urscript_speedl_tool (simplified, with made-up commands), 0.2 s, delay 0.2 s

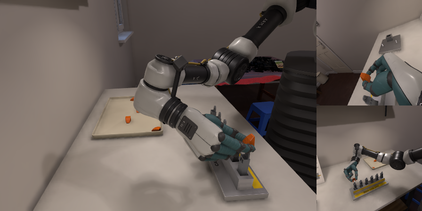R 166 238 300, 91 41 5, 6 0 -100, 7, tips 16 31 124, 15 61 125, 6 45 63, -10 43 55, -22 42 50. Base. Camera 366, -2 44 90, 100 4 0

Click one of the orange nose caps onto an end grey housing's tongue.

speedl(in_tool([-0.030, -0.004, 0.014, -0.04, -0.01, -0.08]), a=5)
rq_move(255)
set_thumb([0.000, 0.000, 0.000])
set_index([0.000, 0.000, 0.000])
set_middle([0.000, 0.000, 0.000])
set_ring([0.000, 0.000, 0.000])
set_little([0.000, 0.000, 0.000])
set_base([0.000, 0.000, 0.00])
